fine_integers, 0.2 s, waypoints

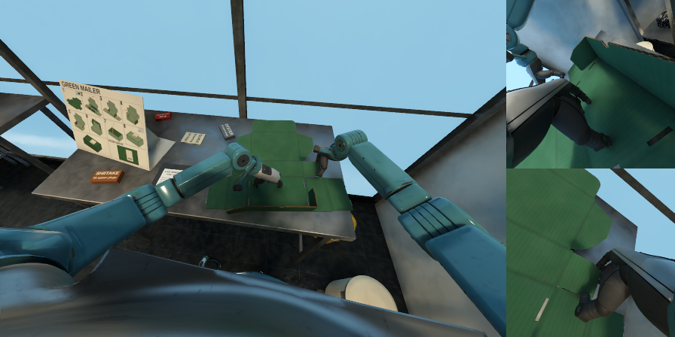R 576 -170 19, -29 14 -95, 95 -4 -30, 29, tips 16 17 107, 16 79 108, 6 44 75. L 463 22 17, 15 2 -99, -18 98 -1, 52, tips 16 0 124, 15 -90 126, 6 -44 74. Base. Head 11 53. Camera 108 14 597, 59 11 -80, 19 -98 0
57609,-16989,1880,-20693,-19378,1725,2924,1612,1704,10680,1585,7852,10818,638,4404,7482,46331,2191,1693,-2662,29828,105,5154,1637,-34,12412,1537,-9020,12552,611,-4356,7436,0,0,0,1907,9268

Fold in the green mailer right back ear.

55921,-16227,4298,-20352,-19154,1483,2882,1618,1710,10683,1594,7719,10690,561,4383,7400,46184,2541,255,-2665,29910,317,5118,1737,-234,12512,1540,-9283,12567,613,-4358,7448,-3,-3,-1,1902,9268
